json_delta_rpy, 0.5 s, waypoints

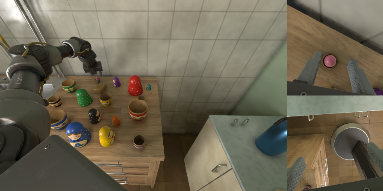R 355 -240 301, 0 0 -100, -78 -63 0, 110. L 594 723 76, 36 35 -86, 71 -71 1, 47. Base. Head 31 43. Camera 121 44 564, 63 38 -68, 51 -86 0

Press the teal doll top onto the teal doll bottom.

{"right": {"position": {"x": 0.1, "y": -0.6, "z": 0.0}}, "left": {"position": {"x": 63.8, "y": -178.2, "z": 84.6}, "rotation": {"roll": 0.1, "pitch": 0.3, "yaw": 4.8}}}
